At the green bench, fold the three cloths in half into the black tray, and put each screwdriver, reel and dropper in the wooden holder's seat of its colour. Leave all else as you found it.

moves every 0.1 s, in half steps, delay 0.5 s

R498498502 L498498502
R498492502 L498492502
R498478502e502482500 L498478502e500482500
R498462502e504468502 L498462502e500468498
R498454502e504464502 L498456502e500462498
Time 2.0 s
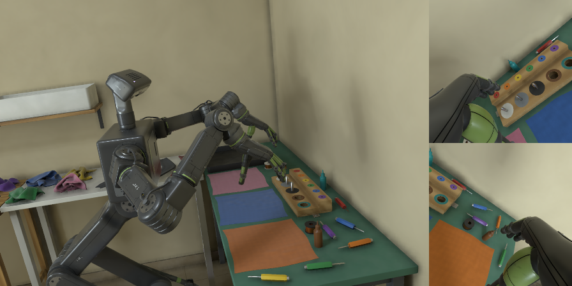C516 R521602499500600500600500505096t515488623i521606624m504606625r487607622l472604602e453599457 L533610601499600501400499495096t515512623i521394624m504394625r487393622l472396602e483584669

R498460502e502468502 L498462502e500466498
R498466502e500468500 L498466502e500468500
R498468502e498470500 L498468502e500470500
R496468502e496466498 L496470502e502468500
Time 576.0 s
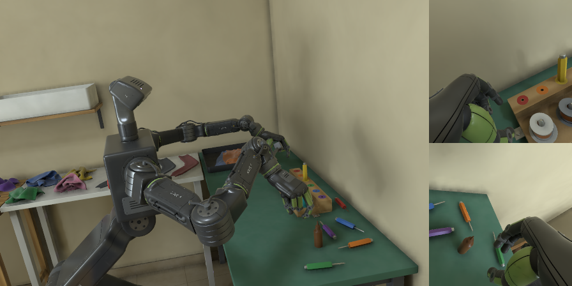C516 R546629489508600504576496435031t515523625i524570626m506570625r490540566l478539560e485602441 L558636634518592466402517495025t515481624i515425625m506457574r490460566l479461560e453605671

R504532476500536492500e506508506
R506534480498536492500
R506534482498536494500
R504536482498536494500
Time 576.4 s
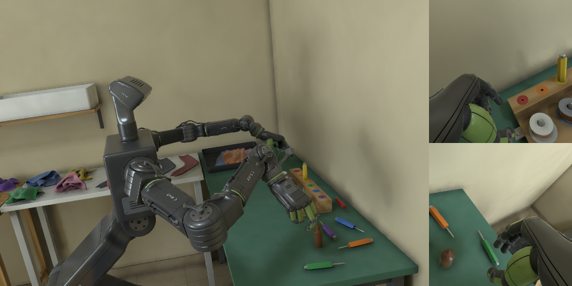C516 R547632480514599508556499417031t515523625i524570626m506570625r490540566l478539560e481603438 L558636634518592466402517495025t515481624i515425625m506457574r490460566l479461560e453605671

R504532484496532494500
R504526486498526494500e512506512
R502518490498518496500e508496506
R500508494498512498500
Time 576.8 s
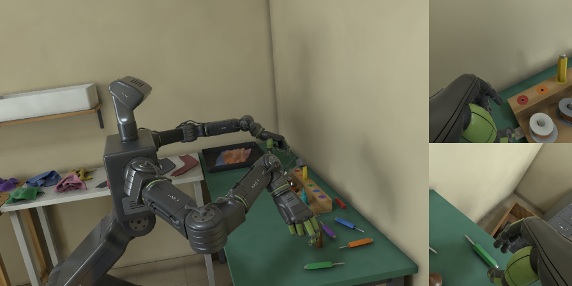C516 R548639474521598504531497405031t515523625i524570626m506570625r490540566l478539560e482605439 L558636634518592466402517495025t515481624i515425625m506457574r490460566l479461560e453605671

R498502498500506498500
R498500500
hold
hold
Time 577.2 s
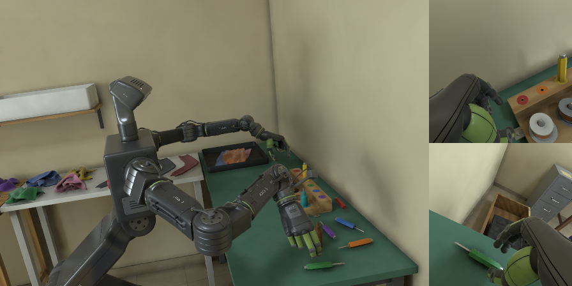C516 R550647470525597497507495400031t515523625i524570626m506570625r490540566l478539560e485608442 L558636634518592466402517495025t515481624i515425625m506457574r490460566l479461560e453605671

hold
hold
R498496502
R498496504
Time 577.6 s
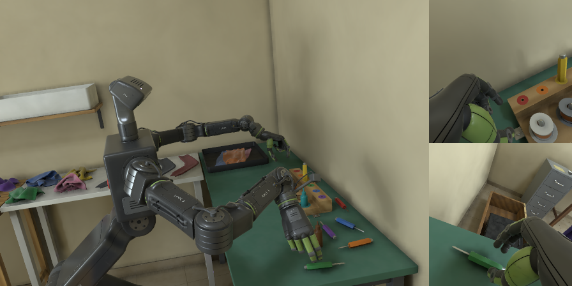C516 R550649469526596495501495400031t515523625i524570626m506570625r490540566l478539560e486608443 L558636634518592466402517495025t515481624i515425625m506457574r490460566l479461560e453605671

hold
R498498502
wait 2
Rt500501500i500499500
R498500500
R498502500
R500506498
R502508498
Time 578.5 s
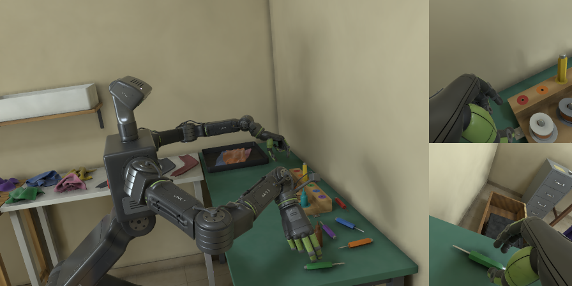C516 R550649469526596495501495400031t515524625i524570626m506570625r490540566l478539560e486608443 L558636634518592466402517495025t515481624i515425625m506457574r490460566l479461560e453605671

R500508498
R500508498
R500508498500502500500
R500508500
R500508500
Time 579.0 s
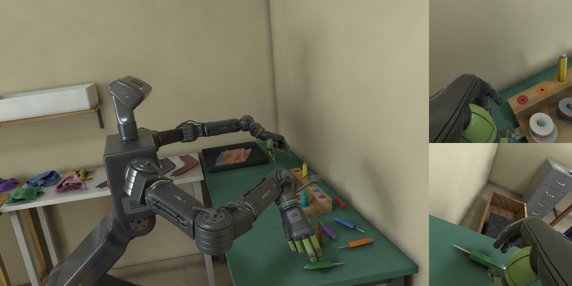C516 R551650469526596495501495400030t515524625i524569626m506570625r490540566l478539560e486608443 L558636634518592466402517495025t515481624i515425625m506457574r490460566l479461560e453605671

R500508500
R498508500
R498508500
R498510500
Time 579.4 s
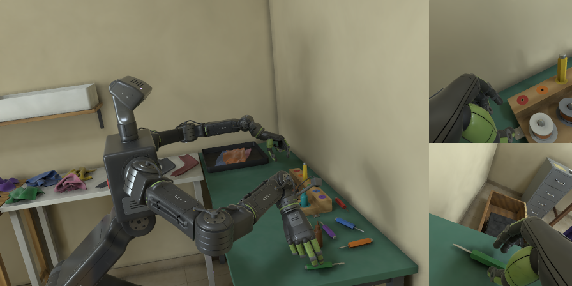C516 R551653468526597495500495400030t515524625i524569626m506570625r490540566l478539560e486609443 L558636634518592466402517495025t515481624i515425625m506457574r490460566l479461560e453605671

R498510500
R498508500
R498508502e502498502
R498508502e502494500
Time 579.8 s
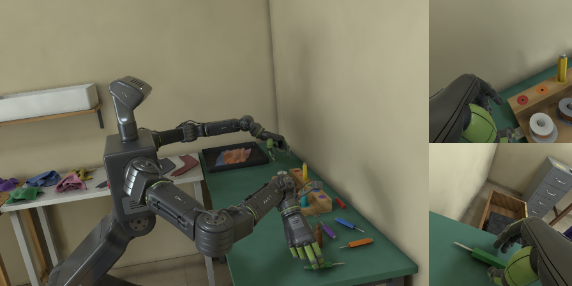C516 R551655468526597495500495400030t515524625i524569626m506570625r490540566l478539560e486610443 L558636634518592466402517495025t515481624i515425625m506457574r490460566l479461560e453605671

R498506500e502500502
R498498500
hold
Rt500499500
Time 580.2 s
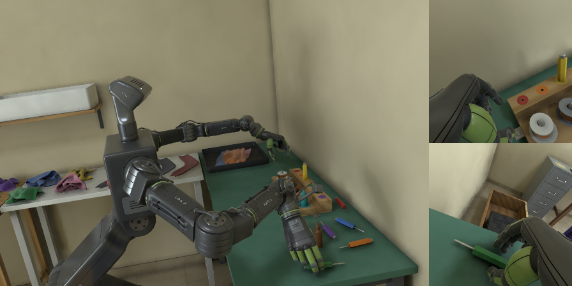C516 R551658468526597495500495400030t515524625i524569626m506570625r490540566l478539560e486611443 L558636634518592466402517495025t515481624i515425625m506457574r490460566l479461560e453605671

hold
hold
hold
Rt500505500i500494500m500495500
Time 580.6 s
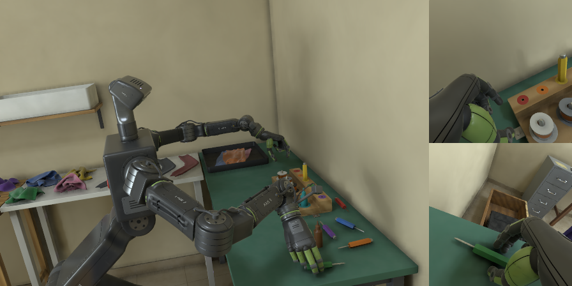C516 R551658468526597496500495400030t515525625i524569626m506570625r490540566l478539560e486610443 L558636634518592466402517495025t515481624i515425625m506457574r490460566l479461560e453605671

hold
Rt500506500i500494500m500495500
Rt500505500i500494500m500495500
Rt500504500i500494500m500494500
Rt500505500i500493500m500494500
Rt500500499i500499499m500494499
Rt500503499i499496499m500498499
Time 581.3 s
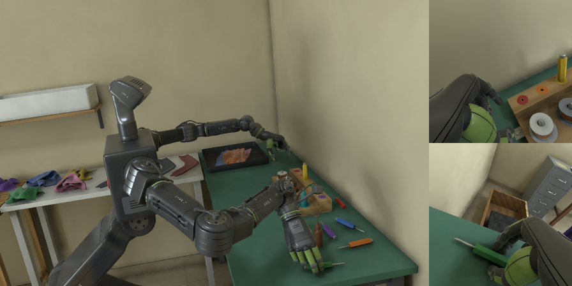C516 R551658468526597495500495400021t515529624i524564626m506566626r490540566l478539560e486610443 L558636634518592466402517495025t515481624i515425625m506457574r490460566l479461560e453605671

Rt501510497i499494498m500497498r500500499l501500499
Rt502516496i499492498m500495498r500500497l501500497
R498498500t502518495i498491497m500493497
Rt502516495r500500497l501500497
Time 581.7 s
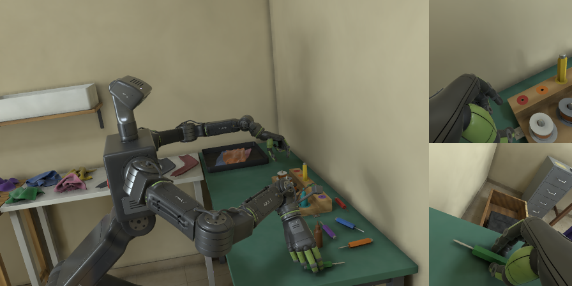C516 R551658468526597495500495400015t515531625i524560627m506561626r490540566l478539560e486610443 L558636634518592466402517495025t515481624i515425625m506457574r490460566l479461560e453605671

Ri498490496r500500497
Rl500500498
Rr500500497l500500498
R498496500
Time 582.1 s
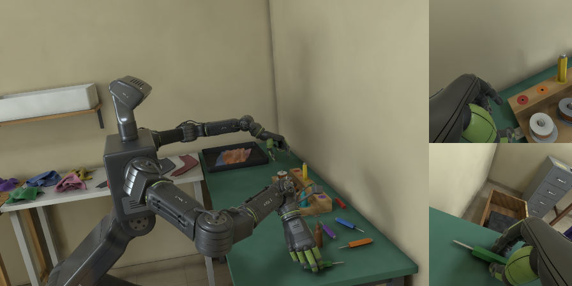C516 R551658468526597495500495400013t515532624i524559626m506560625r490540565l479539559e486610443 L558636634518592466402517495025t515481624i515425625m506457574r490460566l479461560e453605671

R498488502500498500500i498491497r500501497l500501498
R496476504500494502500
R494462508500488502500
R492452510500482504500r500501499l500501498
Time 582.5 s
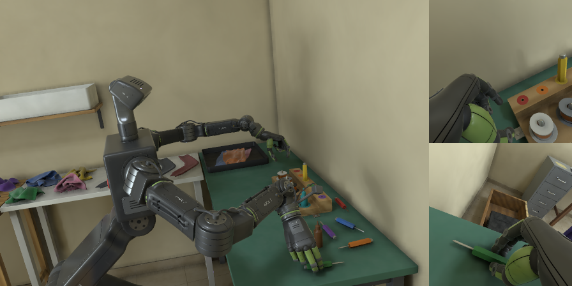C516 R551658468526597495500495400013t515532624i524559626m507560625r490540561l479539555e486610443 L558636634518592466402517495025t515481624i515425625m506457574r490460566l479461560e453605671

R490446514500476506500
R488444516502472506500
R488446516502468506500r499501499
R490450518502464508500
